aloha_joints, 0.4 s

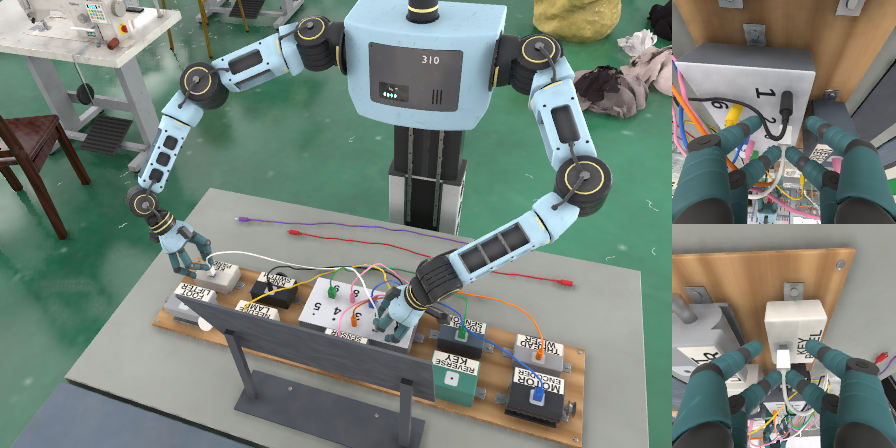R joints 67 65 -111 53 -40 64 -31, 423 -459 89, -1 48 -88, -100 2 2, 43, tips 18 -29 131, 19 30 132, -19 9 130, -19 -9 130. L joints 65 32 -96 81 -85 48 44, 471 34 110, -4 -49 -87, 100 3 -6, 45, tips 19 30 131, 19 -31 131, -19 -10 131, -19 8 129. Torso joints 863. Base. Camera 1119 225 1085, -65 -29 -70, -33 94 -7
[1.126, 0.552, -1.667, 1.422, -1.482, 0.836, 0.765, 0.40, 0.019, 0.030, 0.131, 0.019, -0.031, 0.131, -0.019, -0.010, 0.131, -0.019, 0.008, 0.129, 1.169, 1.126, -1.931, 0.933, -0.702, 1.116, -0.546, 0.39, 0.018, -0.029, 0.131, 0.019, 0.030, 0.132, -0.019, 0.009, 0.130, -0.019, -0.009, 0.130, 0.863, 0.000, 0.000, 0.000]

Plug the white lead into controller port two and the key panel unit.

[1.109, 0.539, -1.668, 1.392, -1.478, 0.827, 0.743, 0.39, 0.019, 0.030, 0.131, 0.019, -0.030, 0.132, -0.020, 0.002, 0.125, -0.019, -0.003, 0.124, 1.167, 1.120, -1.932, 0.926, -0.703, 1.115, -0.545, 0.38, 0.018, -0.029, 0.131, 0.019, 0.030, 0.131, -0.020, -0.004, 0.123, -0.019, 0.002, 0.124, 0.863, 0.000, 0.000, 0.000]
